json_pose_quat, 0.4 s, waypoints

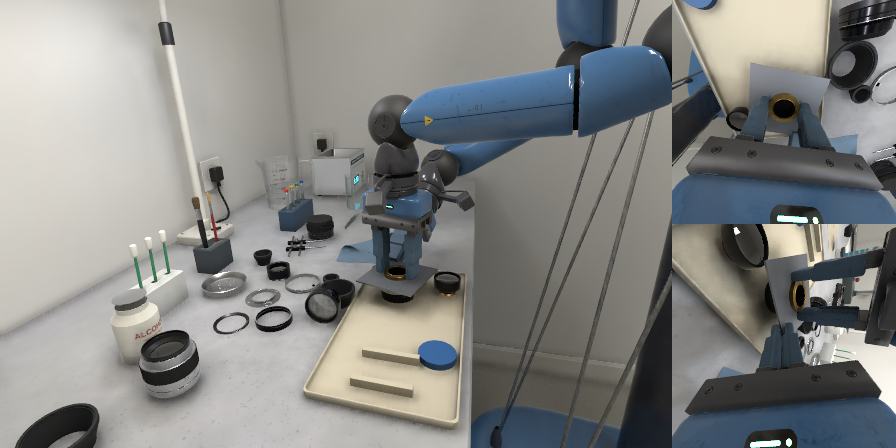R 413 -88 44, 57 62 -54, 36 39 84, 5. L 421 -25 56, 0 0 -100, 76 -66 0, 42. Base. Camera 544 517 330, -5 -94 -33, -99 8 -7
{"right": {"position": [0.413, -0.088, 0.044], "rotation": [0.174, 0.319, 0.816, 0.450], "gripper": 0.005}, "left": {"position": [0.421, -0.025, 0.056], "rotation": [0.001, 0.910, 0.415, -0.001], "gripper": 0.042}, "base": [0.000, 0.000, 0.000]}

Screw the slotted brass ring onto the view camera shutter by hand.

{"right": {"position": [0.413, -0.088, 0.042], "rotation": [0.171, 0.320, 0.818, 0.446], "gripper": 0.000}, "left": {"position": [0.421, -0.025, 0.055], "rotation": [0.000, 1.000, -0.029, -0.001], "gripper": 0.032}}
